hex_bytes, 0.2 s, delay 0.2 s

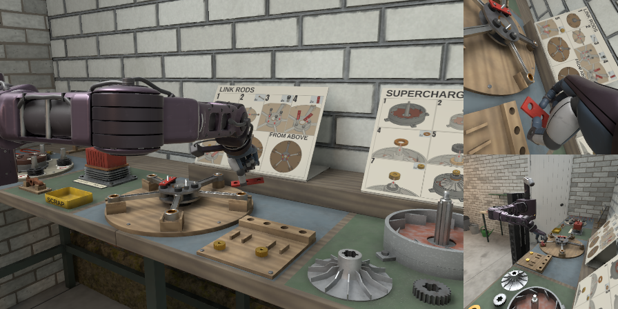R 26 255 849, 26 96 10, 1 -11 99, 8, tips 15 24 91, 15 52 92, 5 37 54, -8 35 49, -18 34 44. Base. Camera 384, 0 22 98, 100 1 0

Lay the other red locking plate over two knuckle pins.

959A1A7BB77D815660FFF800800800800800800800800800800800800800800800800800800
